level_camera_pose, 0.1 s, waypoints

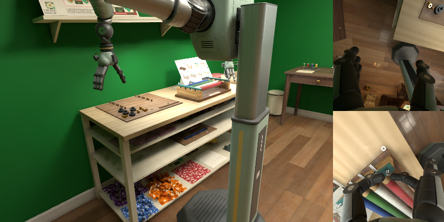R 509 387 1826, -1 100 0, 13 0 -99, 10, tips 0 -17 129, 23 88 141, 0 11 129, -23 83 142. L -271 209 1001, 0 100 0, 63 0 78, 126, tips 0 76 145, 23 -74 147, 0 -74 147, -23 -74 147. Base. Camera 503, -2 34 94, 100 5 0
R627597707499600500513500401010t500500500i500500500m500500500r500500500 L432552500500600500563500578126t500500500i500500500m500500500r500500500 B500500500

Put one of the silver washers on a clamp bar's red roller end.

R626591706499600501513501401026t500495500i500511492m500509501r500517489
